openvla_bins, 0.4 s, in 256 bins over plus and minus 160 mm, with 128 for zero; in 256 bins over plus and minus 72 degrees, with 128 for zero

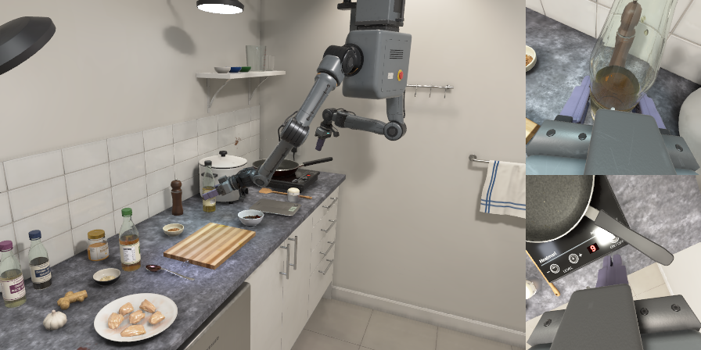R 319 -154 2334, -24 85 47, 67 -20 71, 2. L -253 87 1864, -91 38 19, 9 -27 96, 60. Base. Camera 708, 1 -96 -28

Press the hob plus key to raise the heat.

128 128 128 128 128 128 16 127 143 132 128 128 128 137 128 128 128
